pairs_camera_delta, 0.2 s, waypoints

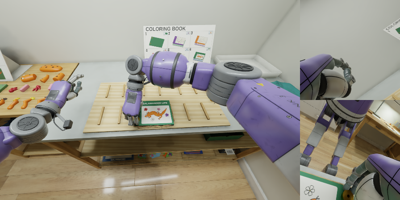R -58 82 477, 0 65 76, -25 73 -63, 19, tips 15 28 124, 24 62 126, 7 63 126, -10 41 66. L -320 -46 493, 3 -14 99, -3 99 14, 0, tips 33 -78 95, 29 -110 121, 5 -40 64, -10 -38 59. Base. Head -3 49. Camera 458, 0 -65 -76

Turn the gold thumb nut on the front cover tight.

R: position x=+0 y=+0 z=+1 rotation rx=+0.0 ry=+7.9 rz=+9.2 grip=-17 thumb thumb_x=+1 thumb_y=+10 thumb_z=-2 index index_x=-1 index_y=-4 index_z=-2 middle middle_x=-1 middle_y=-5 middle_z=-1 ring ring_x=+0 ring_y=+0 ring_z=-3 | L: position x=+0 y=+0 z=+0 thumb thumb_x=+0 thumb_y=+0 thumb_z=+0 index index_x=+0 index_y=+0 index_z=+0 middle middle_x=+0 middle_y=+1 middle_z=+0 ring ring_x=+0 ring_y=+0 ring_z=+0 | head pan=-0.1 tilt=+0.0
